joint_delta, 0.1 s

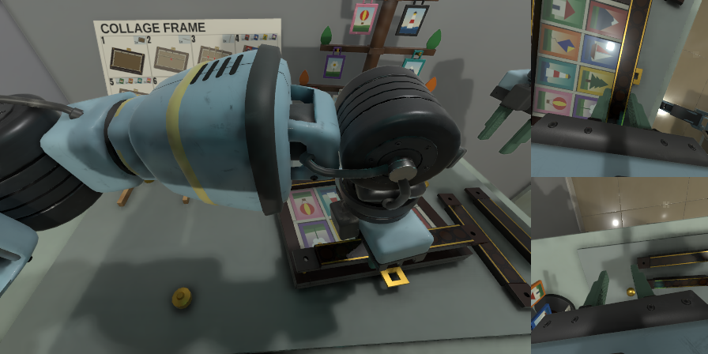R joints 139 64 -85 73 89 -105 96, 562 -526 117, 0 -1 -100, -100 -4 0, 40. L joints 134 -6 -82 97 -88 81 16, 383 -175 87, 1 -29 -96, -100 -4 0, 30. Torso joints 222. Base. Camera 251 -10 373, 71 -8 -70, -11 -99 0

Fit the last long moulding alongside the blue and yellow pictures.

R500501500501500500500500 L491499491505490491505495 B500500500
